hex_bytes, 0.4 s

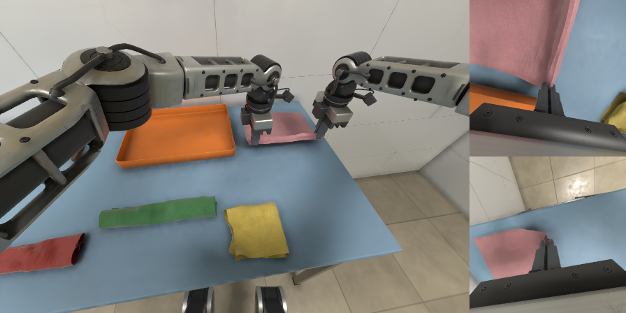R 268 387 436, -1 100 4, 15 4 -99, 2. L 62 386 407, 0 100 3, 15 4 -99, 2. Base. Head 0 49. Camera 442, 0 75 66, 100 0 0

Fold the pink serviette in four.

7A0A636D78988057FEF8579BA696E189E7FC7F8F8C800800800800800
